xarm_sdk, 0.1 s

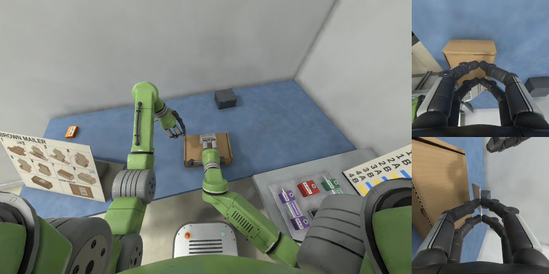R 473 -27 169, 93 3 -37, 37 1 93, 0, tips 18 -5 146, 18 6 147, -18 8 146, -18 -4 146. L 537 105 170, 1 -34 -94, 100 3 0, 0, tips 19 5 147, 18 -10 147, -18 -8 147, -18 6 147. Base. Head -2 56. Camera 103 -3 771, 56 -2 -83, -3 -100 0
right.set_servo_cartesian([473.4, -27.5, 169.4, 111.7, -0.1, 92.1])
right.set_gripper_position(0)
right.move_thumb(18.1, -5.5, 146.4)
right.move_index(18.4, 6.0, 147.0)
right.move_middle(-18.4, 7.9, 145.8)
right.move_ring(-18.4, -3.8, 146.3)
left.set_servo_cartesian([537.5, 105.3, 170.1, -179.9, 19.8, 92.0])
left.set_gripper_position(0)
left.move_thumb(18.6, 4.6, 147.0)
left.move_index(18.4, -10.0, 146.7)
left.move_middle(-18.4, -8.1, 147.3)
left.move_ring(-18.4, 5.8, 147.1)
base.move(0.0, 0.0, 0.0)
head.move(-1.9, 56.0)

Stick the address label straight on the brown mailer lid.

right.set_servo_cartesian([472.6, -26.7, 167.2, 112.0, -0.1, 92.1])
right.move_thumb(18.1, 3.6, 142.1)
right.move_index(18.4, -8.8, 140.1)
right.move_middle(-18.4, -3.6, 140.1)
right.move_ring(-18.4, 8.5, 140.3)
left.set_servo_cartesian([537.8, 105.6, 170.0, -179.9, 19.8, 92.0])
left.move_thumb(18.6, 4.4, 146.8)
left.move_index(18.4, -5.1, 146.2)
left.move_middle(-18.4, -4.6, 146.7)
left.move_ring(-18.4, 4.2, 146.4)
base.move(0.1, 0.0, 0.0)
